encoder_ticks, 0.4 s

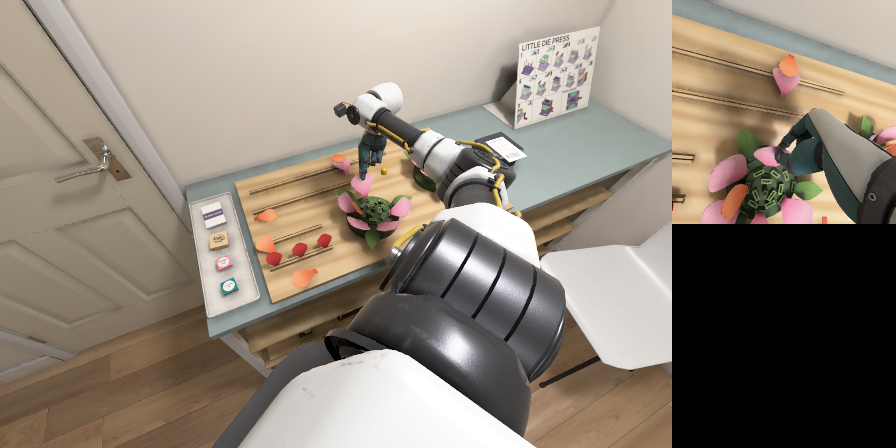R joints 7 64 74 65 -83 40, 346 -609 110, -26 49 -83, 53 -65 -55, 0, tips 15 40 124, 16 53 125, 7 45 63, -10 42 56, -22 42 51. Torso joints 446. Base. Head -53 53. Camera 36 -67 691, 36 -48 -80, -80 -60 0
2123,2778,2894,2783,1098,2506,0,15,40,124,16,53,125,7,45,63,-10,42,56,-22,42,51,446,0,0,2048,1444,2647

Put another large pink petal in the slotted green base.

2195,2731,2836,2723,1048,2458,1,16,48,121,18,45,122,7,45,63,-11,42,56,-21,41,51,446,0,0,2048,1444,2647
